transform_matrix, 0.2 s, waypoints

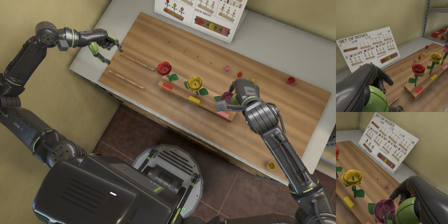R 481 -128 234, -9 24 -97, 94 34 0, 13, tips 16 27 124, 16 68 126, 7 43 69, -10 41 61, -21 40 55. L 418 315 269, -11 -52 -85, -95 30 -7, 31, tips 15 -15 125, 15 -79 126, 6 -44 74, -10 -40 66, -22 -39 59. Base. Camera 231 -142 1017, 12 22 -97, 49 -86 -14
right matrix: -0.329 0.941 -0.086 0.481 0.909 0.340 0.243 -0.128 0.258 0.001 -0.966 0.234; gripper: 0.013; thumb: 0.016 0.027 0.124; index: 0.016 0.068 0.126; middle: 0.007 0.043 0.069; ring: -0.010 0.041 0.061; little: -0.021 0.040 0.055
left matrix: -0.288 -0.952 -0.106 0.418 -0.798 0.300 -0.522 0.315 0.529 -0.066 -0.846 0.269; gripper: 0.031; thumb: 0.015 -0.015 0.125; index: 0.015 -0.079 0.126; middle: 0.006 -0.044 0.074; ring: -0.010 -0.040 0.066; little: -0.022 -0.039 0.059
base: 0.000 0.000 0.000

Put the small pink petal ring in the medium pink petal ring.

right matrix: -0.329 0.940 -0.087 0.481 0.909 0.340 0.242 -0.128 0.257 0.001 -0.966 0.229; gripper: 0.000; thumb: 0.016 0.031 0.124; index: 0.016 0.064 0.125; middle: 0.006 0.043 0.069
left matrix: -0.288 -0.952 -0.106 0.418 -0.799 0.300 -0.521 0.315 0.528 -0.065 -0.847 0.269
